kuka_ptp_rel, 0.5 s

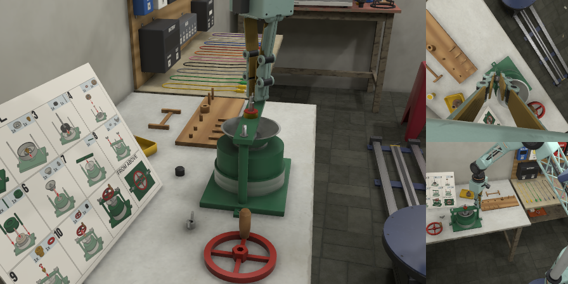R joints -37 43 98 0 39 -7, 668 490 188, 0 0 -100, -70 72 0, 16. Torso joints 145. Camera 560 1462 517, 19 -88 -43, -98 -21 -1

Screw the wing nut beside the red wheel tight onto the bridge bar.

PTP_REL {A1 0.02, A2 0.05, A3 -0.24, A4 0.03, A5 0.39, A6 0.23}
GRIP(44.2)
